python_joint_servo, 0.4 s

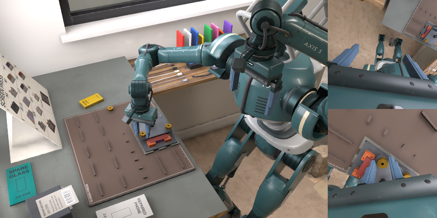R joints 78 49 -75 106 -96 98 -163, 450 -215 63, 0 0 -100, 62 -78 0, 32. L joints 157 32 -113 83 143 -113 50, 347 177 436, 0 0 -100, 0 -100 0, 110. Torso joints 352. Base. Camera 879 600 936, -42 -65 -64, -83 55 -2
right.servo_j([1.370, 0.850, -1.301, 1.846, -1.668, 1.719, -2.840])
right.gripper.move(0.032)
left.servo_j([2.735, 0.557, -1.975, 1.448, 2.498, -1.965, 0.879])
left.gripper.move(0.110)
torso.move(0.352)
base.move(0.000, 0.000, 0.000)

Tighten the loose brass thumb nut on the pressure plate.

right.servo_j([1.376, 0.851, -1.310, 1.846, -1.666, 1.714, -2.561])
right.gripper.move(0.001)
left.servo_j([2.735, 0.558, -1.975, 1.450, 2.498, -1.964, 0.879])
